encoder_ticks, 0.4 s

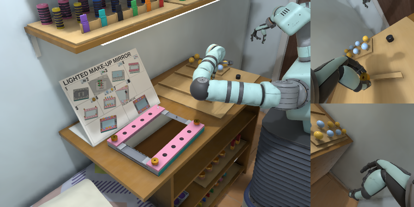R joints 62 136 -45 123 120 -48 41, 467 -426 138, 0 1 -100, 100 -9 0, 34, tips 15 6 105, 18 73 105, 4 32 88. L joints 100 56 -64 113 98 -72 48, 535 16 68, 1 -1 -100, -58 82 -1, 21, tips 13 -23 104, 18 -55 105, 4 -57 105. Torso joints 96. Base. Camera -22 1177 754, 53 -64 -56, -79 -62 -5
2751,3597,1536,3453,3414,1507,2510,34,15,6,105,18,73,105,4,32,88,3183,2686,1324,3330,3163,1224,2589,21,13,-23,104,18,-55,105,4,-57,105,96,0,0,2048

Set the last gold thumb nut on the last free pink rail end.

2750,3597,1536,3452,3413,1506,2511,34,15,6,104,17,72,105,5,31,89,3087,2865,1395,3305,3303,1258,2333,6,14,-38,100,17,-46,102,3,-51,103,97,0,0,2048
